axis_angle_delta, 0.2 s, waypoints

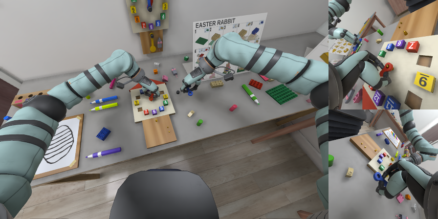R 521 -109 847, 1 -1 -100, -23 97 -1, 2, tips 14 28 90, 16 48 92, 6 37 54. L 536 57 787, -1 -4 -100, 27 96 -4, 4, tips 15 -26 91, 15 -48 91, 6 -38 54. Base. Head 0 45. Camera 207 0 1235, 50 0 -87, 0 -100 0

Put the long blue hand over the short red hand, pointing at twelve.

right position: 0.0 0.0 0.0; gripper: 0.0; thumb: 0.0 0.3 -0.1; index: 0.0 -0.3 -0.2; middle: 0.0 0.0 0.1
left position: 0.0 0.0 -0.6; rotation: 0.42 0.91 0.02 0.5; gripper: 0.0; thumb: 0.0 -0.4 -0.1; index: 0.0 0.4 -0.2; middle: 0.0 0.0 0.0
base: 0.0 0.0 0.0
head: -0.1 0.0
